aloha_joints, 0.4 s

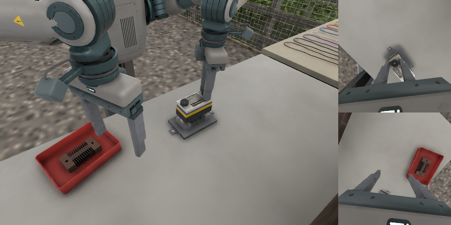R joints 119 35 -108 87 113 -91 113, 648 -227 179, 0 -1 -100, -90 -44 0, 102. L joints 114 27 -104 101 111 -84 131, 579 97 122, 0 0 -100, 87 -50 0, 37. Torso joints 596. Base. Camera 927 -278 512, -60 39 -70, 56 83 -1
[1.997, 0.467, -1.811, 1.771, 1.931, -1.463, 2.287, 0.29, 2.078, 0.607, -1.882, 1.519, 1.973, -1.589, 1.964, 0.80, 0.596, 0.000, 0.000, 0.000]

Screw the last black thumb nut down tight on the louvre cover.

[1.969, 0.473, -1.770, 1.773, 1.909, -1.493, 1.996, 0.10, 2.078, 0.607, -1.882, 1.521, 1.972, -1.588, 1.965, 0.80, 0.596, 0.000, 0.000, 0.000]
